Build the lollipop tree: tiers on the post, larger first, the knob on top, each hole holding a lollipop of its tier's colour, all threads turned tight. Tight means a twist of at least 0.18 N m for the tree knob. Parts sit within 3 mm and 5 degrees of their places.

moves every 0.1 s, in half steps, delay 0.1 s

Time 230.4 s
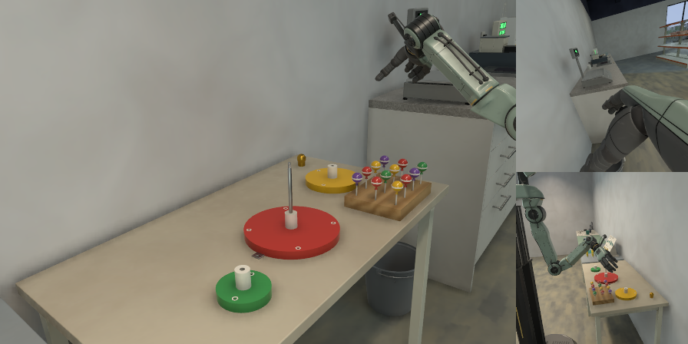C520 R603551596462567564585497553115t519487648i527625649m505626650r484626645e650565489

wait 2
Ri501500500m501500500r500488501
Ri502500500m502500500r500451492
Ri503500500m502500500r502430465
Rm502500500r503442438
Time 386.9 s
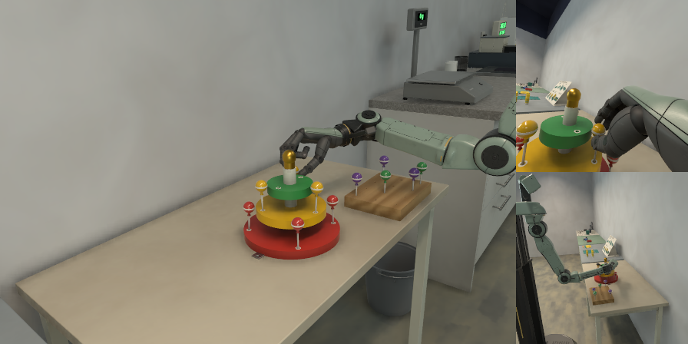C520 R516599522446567450419443512024t519534649i531577651m508576650r487551568e637586497

Ri500501500m500501500
Rt500497500i500503500m500504500
Rt500494500i500507500m500507500r500499503
Ri500506499m500507500r500497507
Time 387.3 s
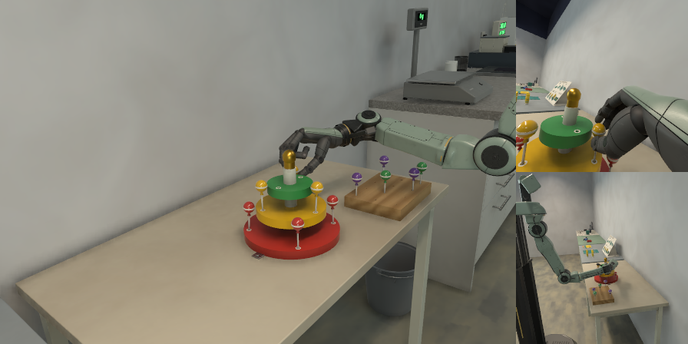C520 R516599522446567450419443512030t519531649i531581651m508580650r487551568e637586497

Rr500497508
Rt500499500r500499507
Rr500500505
R502498501
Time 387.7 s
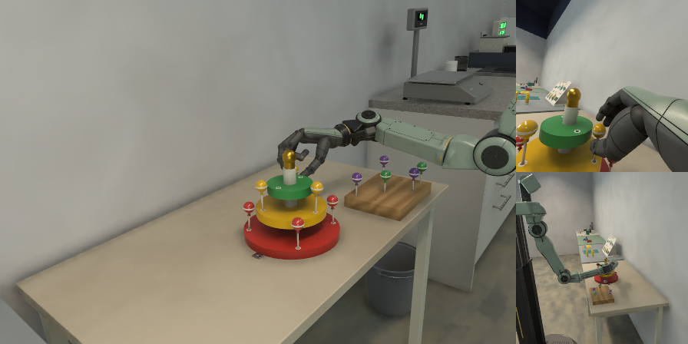C520 R516599522446567450419443512038t519528649i531585650m508584650r487548578e637586497

R507490508i500499500r500500502
R517484515502500501500
R538482519507500499500
R560486518512500499500t500499500i500502500m500502500
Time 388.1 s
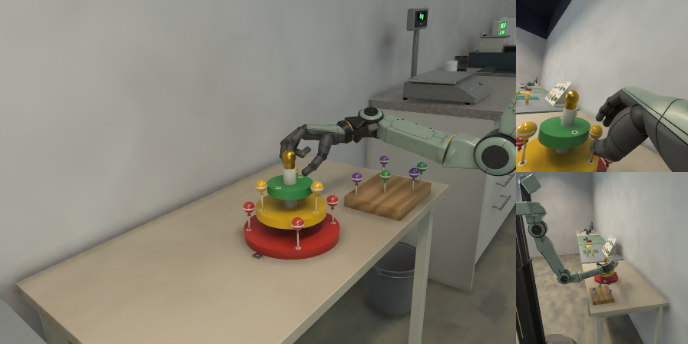C520 R521596525446569451418443511037t519528649i531584650m508584650r487548579e639587497

R581492522516500499500t500498500
R595496524519500498500
R602498524521500497500
R605500523523500498500
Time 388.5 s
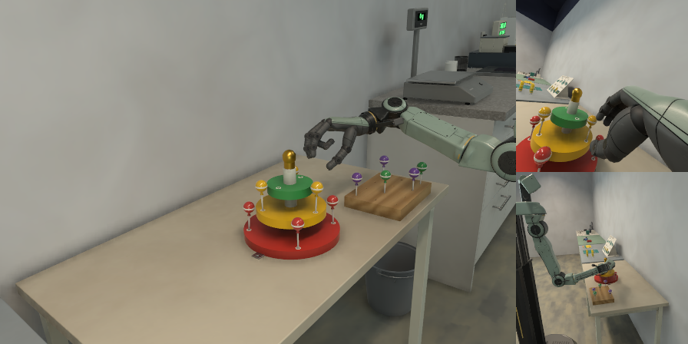C520 R541595530446575462418443504041t519526649i531586650m508586650r487549580e650590492

R605502523523500498500
R603502522523500498500
R604504520523500498500
R604506520525502499500
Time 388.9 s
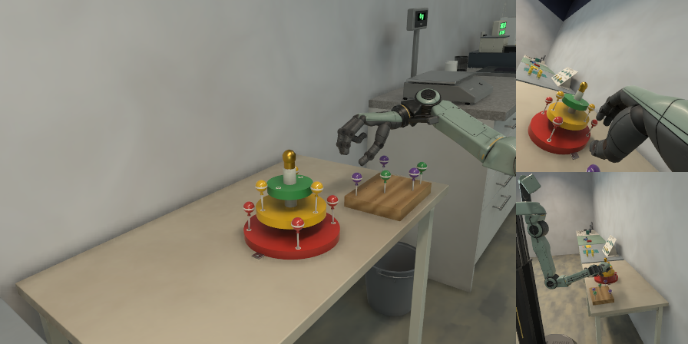C520 R565596536446581478418444494041t519526649i531586650m508586650r487549580e659592483

R604506520527502500500
R605508518527502500500
R604510520527502500500
R603512522529502501500
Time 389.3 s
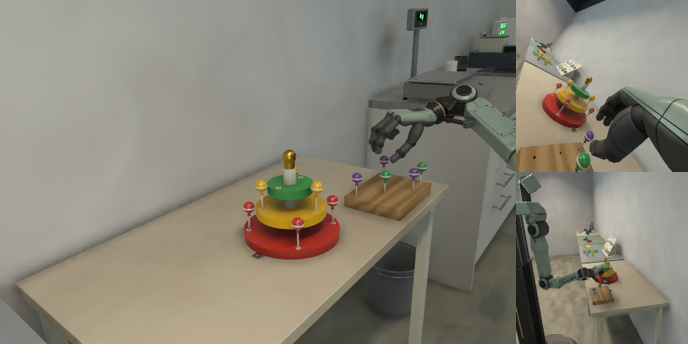C520 R588597541445583496418445485041t519526649i531586650m508586650r487549580e665593473

R605514523530504499500
R603514522530506499500
R601518525531506500500
R596520527529504501500
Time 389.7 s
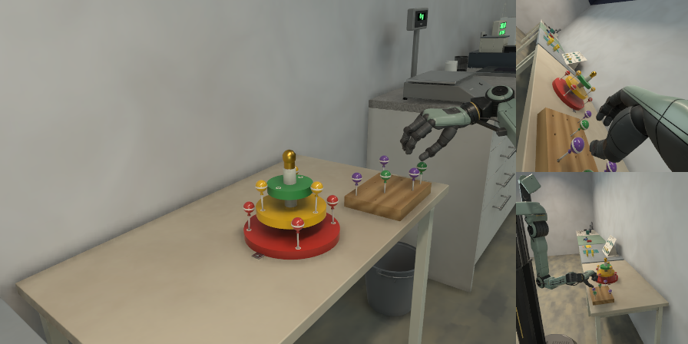C520 R611600546444581518418448476041t519526649i531586650m508586650r487549580e664592466

R574520525522504500500
R548520519516504499500
R523512511510502498500
R507504504
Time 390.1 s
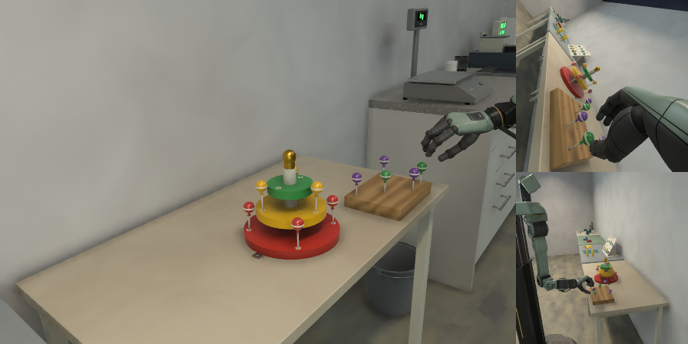C520 R623604551444577530418451472041t519526649i531586650m508586650r487549580e663592465

hold
hold
hold
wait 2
R488516505
